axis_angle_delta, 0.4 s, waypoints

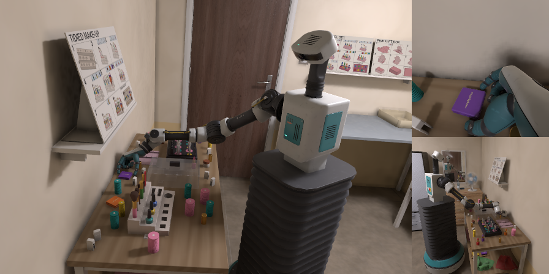R 585 -527 14, 40 58 -71, 82 -57 0, 43, tips 15 7 125, 15 87 125, 7 43 74, -10 41 66, -21 39 60. Base. Camera 931 701 751, -50 -78 -39, -86 51 8

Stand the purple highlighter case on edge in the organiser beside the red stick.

position: 0.0 0.0 0.0; gripper: 3.8; thumb: 0.0 0.3 0.0; index: 0.0 -0.5 0.0; middle: 0.0 0.0 0.0; ring: 0.0 0.0 0.0; little: 0.0 0.1 -0.1
base: 0.0 0.0 0.0
